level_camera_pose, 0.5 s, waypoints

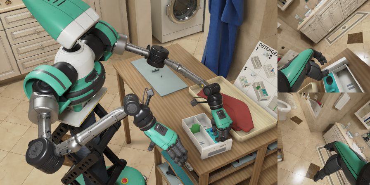R 38 807 685, 0 100 0, 92 0 -40, 96, tips 15 -12 123, 21 106 124, 4 106 125, -13 107 122, -28 104 102. L 290 1080 1001, -1 100 0, -38 0 93, 22, tips 15 -28 124, 23 -65 126, 7 -65 125, -10 -41 65, -22 -40 58. Base. Camera 1196, -4 62 78, 100 7 0
R509702421500600500592500460096t500500500i500500500m500500500r500500500l500500500 L572770500499600500462500593022t500500500i500500500m500500500r500500500l500500500 B500500500

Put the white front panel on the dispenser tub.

L577754517498600500462500593044t501513500i500486500m500486500r500500501l501501502
